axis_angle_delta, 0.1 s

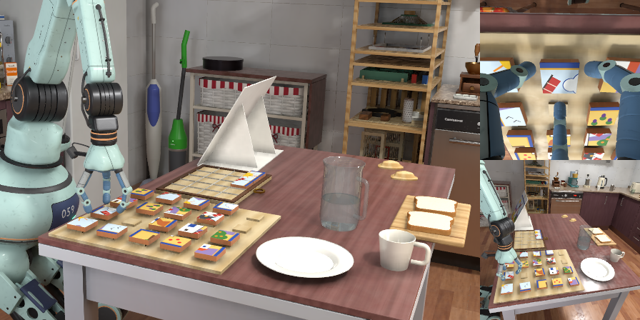R 243 -197 42, 0 0 -100, 63 78 0, 66, tips 0 -41 147, 36 20 146, -35 20 147. Base. Camera 852 -1445 527, -22 94 -26, 97 23 4

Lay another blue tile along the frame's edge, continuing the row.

position: 0.0 0.0 -0.9; rotation: -0.69 -0.72 -0.01 0.1; gripper: 6.3; thumb: 0.0 0.2 -0.1; index: -0.2 -0.1 -0.1; middle: 0.2 -0.1 0.0
